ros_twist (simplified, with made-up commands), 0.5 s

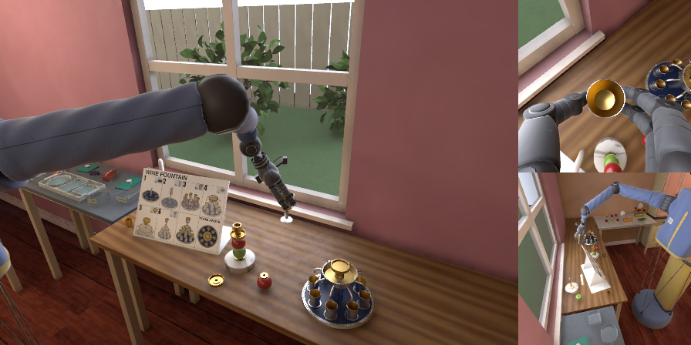R 921 -545 235, 33 -34 -88, -71 -70 0, 47, tips 0 -35 176, 15 35 178, -15 34 178. Base. Camera -63 -1069 898, 75 49 -44, 53 -85 -4

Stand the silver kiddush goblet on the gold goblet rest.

twist: {linear: {x: -0.108, y: -0.197, z: 0.068}, angular: {x: -0.04, y: -0.02, z: 0.05}}
gripper: {position: 0.033}
thumb: {thumb_x: 0.000, thumb_y: 0.000, thumb_z: 0.000}
index: {index_x: 0.000, index_y: 0.000, index_z: 0.000}
middle: {middle_x: 0.000, middle_y: 0.000, middle_z: 0.000}
cmd_vel: {linear: {x: 0.000, y: 0.000}, angular: {z: 0.000}}
